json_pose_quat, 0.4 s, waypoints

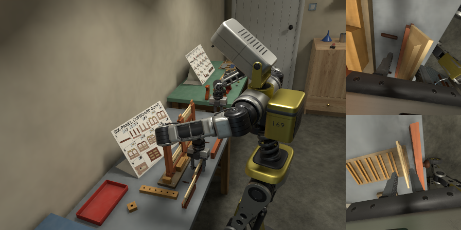R 416 -366 121, 0 -3 -100, -98 -21 0, 29. L 307 100 37, -3 16 -99, -98 -20 0, 50. Base. Camera -253 991 947, 54 -69 -48, -81 -57 -9
{"right": {"position": [0.416, -0.366, 0.121], "rotation": [0.010, 0.778, -0.628, 0.010], "gripper": 0.029}, "left": {"position": [0.307, 0.100, 0.037], "rotation": [0.052, -0.773, 0.630, 0.063], "gripper": 0.050}, "base": [0.000, 0.000, 0.000]}

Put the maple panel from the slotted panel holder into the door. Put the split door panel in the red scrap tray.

{"left": {"position": [0.308, 0.100, 0.095], "rotation": [0.054, -0.773, 0.629, 0.064]}}
